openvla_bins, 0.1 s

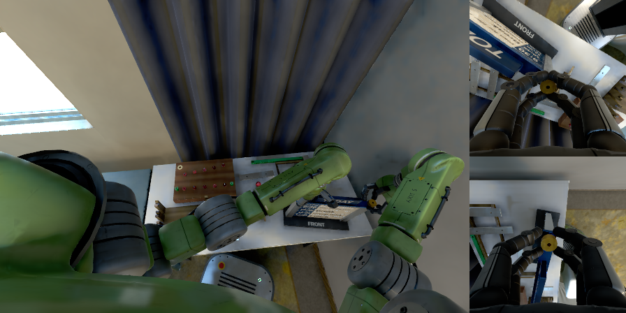R 491 163 674, 1 55 84, 13 83 -54, 16, tips 19 -16 147, 18 16 147, -18 16 147, -18 -16 147. L 241 148 682, 0 55 84, -86 43 -27, 0, tips 19 8 146, 18 -6 145, -18 -7 146, -18 6 145. Base. Camera 886, 0 -54 -84

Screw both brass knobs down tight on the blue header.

128 128 128 128 105 93 25 128 130 128 128 125 128 128 126 128 128 130 128 128 128 128 128 128 128 0 128 128 129 128 128 128 128 128 128 128 128 128 128 128 128
